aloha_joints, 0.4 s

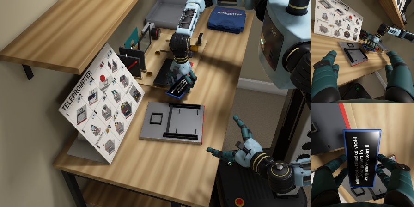R joints 80 42 -98 110 79 -79 -76, 416 -126 83, -2 2 -100, -81 58 3, 66, tips 19 -42 131, 19 41 131, -19 40 131, -19 -42 131. L joints 107 133 -129 125 -31 59 -157, 313 293 214, 48 -85 -20, -68 -51 53, 112, tips 19 66 131, 19 -66 131, -19 -66 131, -19 66 131. Torso joints 703. Base. Camera 521 958 1024, 1 -72 -69, -100 3 -5
[1.871, 2.321, -2.255, 2.187, -0.537, 1.033, -2.734, 1.00, 0.019, 0.066, 0.131, 0.019, -0.066, 0.131, -0.019, -0.066, 0.131, -0.019, 0.066, 0.131, 1.394, 0.734, -1.706, 1.913, 1.386, -1.371, -1.318, 0.59, 0.019, -0.042, 0.131, 0.019, 0.041, 0.131, -0.019, 0.040, 0.131, -0.019, -0.042, 0.131, 0.703, 0.000, 0.000, 0.000]

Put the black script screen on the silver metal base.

[1.871, 2.320, -2.256, 2.187, -0.536, 1.034, -2.735, 1.00, 0.019, 0.066, 0.131, 0.019, -0.066, 0.131, -0.019, -0.066, 0.131, -0.019, 0.066, 0.131, 1.383, 0.438, -1.713, 1.776, 1.361, -1.389, -1.381, 0.46, 0.019, -0.024, 0.129, 0.019, 0.011, 0.126, -0.019, 0.012, 0.126, -0.019, -0.012, 0.126, 0.703, 0.000, 0.000, 0.000]
